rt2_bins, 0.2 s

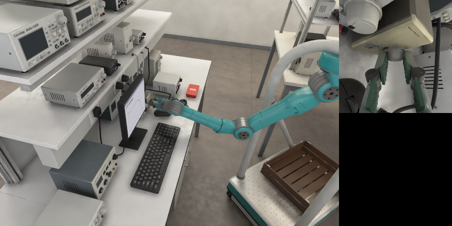R 892 -632 955, 14 -91 -38, -40 -41 82, 23. Camera 1410 430 1842, -40 -66 -64, -87 50 2

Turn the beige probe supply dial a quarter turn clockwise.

0 128 128 128 137 120 128 207
